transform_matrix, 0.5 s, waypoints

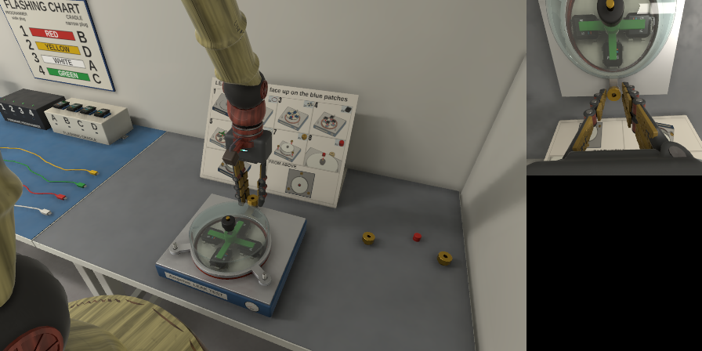R 531 121 872, 0 0 -100, -22 98 0, 32. Base. Camera 66 -241 1393, 65 45 -61, 56 -83 -3
matrix: -0.975 -0.220 -0.001 0.531 -0.220 0.975 -0.004 0.121 0.002 -0.003 -1.000 0.872; gripper: 0.032
base: 0.000 0.000 0.000

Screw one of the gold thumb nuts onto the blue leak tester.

matrix: -0.195 -0.981 -0.005 0.531 -0.981 0.195 0.002 0.121 -0.001 0.005 -1.000 0.872
